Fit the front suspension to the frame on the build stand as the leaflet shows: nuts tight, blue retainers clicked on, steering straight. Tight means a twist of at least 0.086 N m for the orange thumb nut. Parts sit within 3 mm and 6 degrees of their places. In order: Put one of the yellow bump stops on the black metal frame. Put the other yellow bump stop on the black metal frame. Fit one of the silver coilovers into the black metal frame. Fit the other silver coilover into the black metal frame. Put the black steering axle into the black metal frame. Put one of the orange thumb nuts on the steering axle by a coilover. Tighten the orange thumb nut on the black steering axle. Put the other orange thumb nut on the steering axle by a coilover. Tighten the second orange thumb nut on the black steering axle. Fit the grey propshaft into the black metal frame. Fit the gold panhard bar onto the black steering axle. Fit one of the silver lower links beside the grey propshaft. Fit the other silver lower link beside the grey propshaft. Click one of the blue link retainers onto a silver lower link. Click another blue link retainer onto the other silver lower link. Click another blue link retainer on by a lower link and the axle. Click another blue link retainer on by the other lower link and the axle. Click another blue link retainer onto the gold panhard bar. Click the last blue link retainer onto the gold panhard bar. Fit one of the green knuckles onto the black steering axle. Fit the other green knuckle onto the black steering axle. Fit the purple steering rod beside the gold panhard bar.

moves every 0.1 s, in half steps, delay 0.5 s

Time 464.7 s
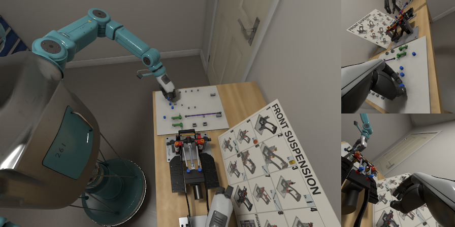C556 R535647272536582544531445578012t515533624i521560625m504560625e445638227 L489678394500600500426500568002t515466624i516440626m507457574e415602444

Lt501494499i501505499m500500497
Lt500496499i500503499m500500497
Lm500500497
Lt501494498i500505498m500500497
Lt501495499i500504499
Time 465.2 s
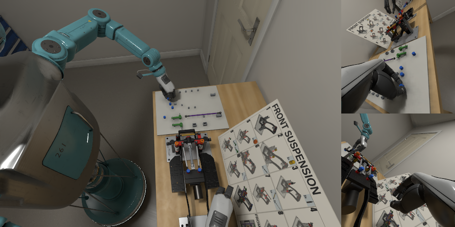C556 R535647272536582544531445578012t515533624i521560625m504560625e445638227 L489678394500600500426500568000t515465624i516443625m507456571e415602444

hold
hold
Lt501494498i501505498
Lt501493498i501506498m500499499
Lt501494498i501505499
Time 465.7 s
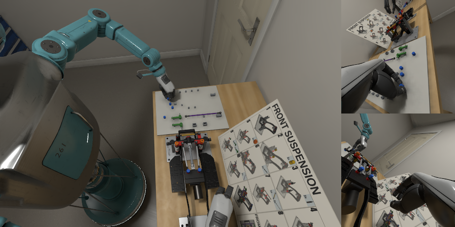C556 R535647272536582544531445578012t515533624i521560625m504560625e445638227 L489678394500600500426500568001t515465624i516442625m507456567e415602444

Lt501496499i501504499
L500502500
Lt501494498i501505498
Lt500495499i500504499m500501501
Lt500494498i500505498m500501500
Lt501493498i501506498m500500499
